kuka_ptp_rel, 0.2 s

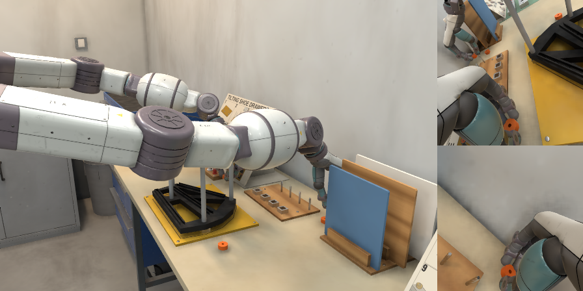R joints 97 13 -71 34 49 -50 18, 1060 -174 49, 1 -15 -99, 99 11 0, 17, tips 21 38 153, 34 75 155, 9 77 155. L joints 105 35 -98 63 121 -51 -59, 876 163 48, 0 0 -100, -30 95 0, 17, tips 22 -38 153, 33 -76 155, 8 -75 154. Torso joints 464. Base. Camera 330 -981 547, 40 87 -30, 91 -42 -1

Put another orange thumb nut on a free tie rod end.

R: PTP_REL {A1 -0.11, A2 4.16, A3 0.49, A4 9.67, A5 1.63, A6 -2.98, A7 -2.22}
R: GRIP(2.1)
R: SET_thumb({thumb_x 0.1, thumb_y 2.0, thumb_z -0.4})
L: PTP_REL {A1 3.68, A2 3.78, A3 -3.67, A4 7.28, A5 -2.39, A6 4.83, A7 9.54}
L: GRIP(2.3)
